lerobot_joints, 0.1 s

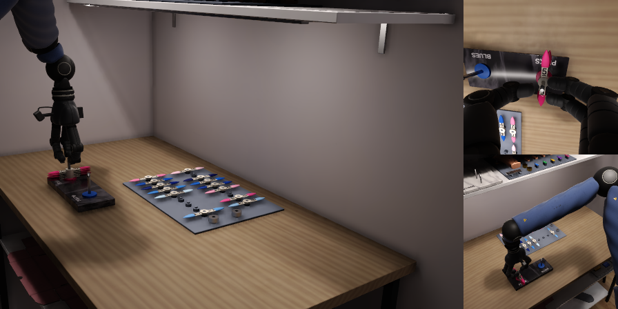R joints -26 134 21 116 -66 29 86, 629 -479 74, -5 -8 -100, 60 80 -9, 18, tips 0 -21 159, 15 20 160, -15 19 160. Torso joints 415. Base. Camera -592 -1293 534, 92 26 -29, 28 -96 3
{"j1.pos": -25.5, "j2.pos": 134.5, "j3.pos": 20.8, "j4.pos": 116.1, "j5.pos": -66.2, "j6.pos": 28.6, "j7.pos": 86.3, "grip.pos": 12, "thumb_x.pos": 0.0, "thumb_y.pos": -21.3, "thumb_z.pos": 159.0, "index_x.pos": 15.2, "index_y.pos": 19.7, "index_z.pos": 159.9, "middle_x.pos": -15.2, "middle_y.pos": 19.5, "middle_z.pos": 159.8, "t1.pos": 415.0, "forward.pos": 0.0, "left.pos": 0.0, "turn_left.pos": 0.0}

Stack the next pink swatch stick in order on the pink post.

{"j1.pos": -23.2, "j2.pos": 134.7, "j3.pos": 19.4, "j4.pos": 113.9, "j5.pos": -67.9, "j6.pos": 30.8, "j7.pos": 82.8, "grip.pos": 14, "thumb_x.pos": 0.0, "thumb_y.pos": -21.8, "thumb_z.pos": 158.9, "index_x.pos": 15.2, "index_y.pos": 20.4, "index_z.pos": 159.9, "middle_x.pos": -15.2, "middle_y.pos": 20.2, "middle_z.pos": 159.7, "t1.pos": 414.8, "forward.pos": 0.0, "left.pos": 0.0, "turn_left.pos": 0.0}
